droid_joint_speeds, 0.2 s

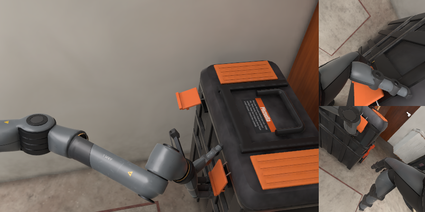R joints 46 47 -37 118 39 -94 57, 592 -132 502, 0 0 -100, 100 0 0, 96, tips 17 -13 122, 29 106 124, 6 107 125, -18 107 121. L joints 75 23 -59 54 46 -62 -134, 848 84 499, 97 -5 -23, 23 -1 97, 47, tips 73 24 104, 23 -38 110, 6 -41 109, -12 -41 108. Torso joints 114. Camera 587 -332 1268, 14 68 -72, 98 -19 1

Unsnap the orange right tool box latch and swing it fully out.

[0.00, 0.00, 0.00, 0.00, 0.00, 0.00, 0.00, 0.00, 0.000, 0.000, 0.000, 0.000, 0.000, 0.000, 0.000, 0.000, 0.000, 0.000, 0.000, 0.000, 0.24, -0.14, 0.12, -0.33, 0.51, -0.51, -0.36, 0.53, 0.000, 0.000, 0.000, -0.001, 0.010, -0.009, 0.000, 0.000, 0.000, 0.000, 0.000, 0.001, 0.000]
